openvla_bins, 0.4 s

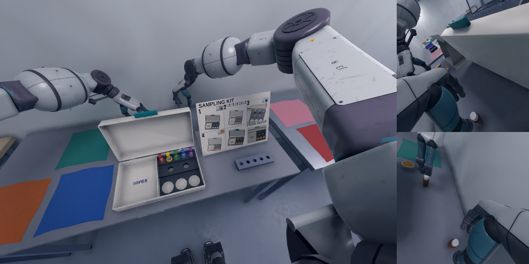R -94 -188 870, 16 69 70, -89 -21 41, 56, tips 21 20 153, 30 96 154, 5 96 155. L -355 -75 776, 0 64 77, -100 -1 1, 56, tips 22 -20 153, 30 -96 154, 6 -97 154. Base. Head -14 50. Camera 673, 0 -64 -77

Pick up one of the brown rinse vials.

128 133 134 128 128 128 119 128 128 128 128 128 128 128 128 128 128 131 131 128 128 128 120 128 128 128 128 128 128 128 128 128 128 128 128 128 128
